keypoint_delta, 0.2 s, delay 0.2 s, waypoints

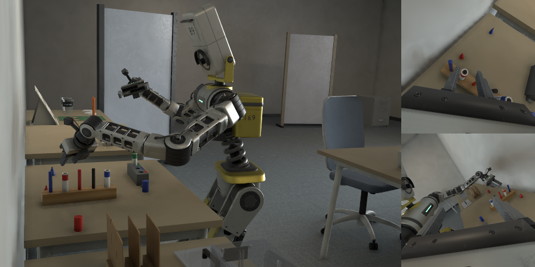R -292 183 1976, 11 7 -99, -94 32 -8, 110. L -446 392 1518, -51 68 52, 69 -3 73, 37. Base. Camera 547, 1 18 98, 100 -4 0

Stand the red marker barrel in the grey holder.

R500500499500500500500500501 L480514518507514490506511491 B500500500
